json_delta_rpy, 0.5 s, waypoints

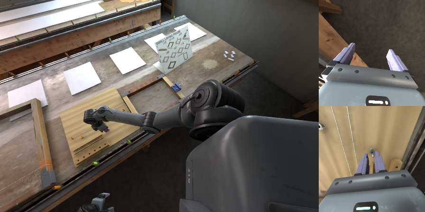R 579 -298 836, 0 0 -100, -80 60 0, 20. L 463 128 783, 0 0 -100, 0 100 0, 94. Base. Head -83 60. Camera 168 -66 1654, 6 -49 -87, -99 -12 0

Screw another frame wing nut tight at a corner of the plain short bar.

{"right": {"position": {"x": -0.2, "y": 0.9, "z": -23.9}, "rotation": {"roll": 0.1, "pitch": -0.3, "yaw": -0.2}, "grip": 0.00}, "left": {"position": {"x": 0.0, "y": 0.2, "z": 0.1}}, "base": {"forward": 0.1, "left": 0.3, "turn_left": 0.0}, "head": {"pan": 0.3, "tilt": 0.0}}
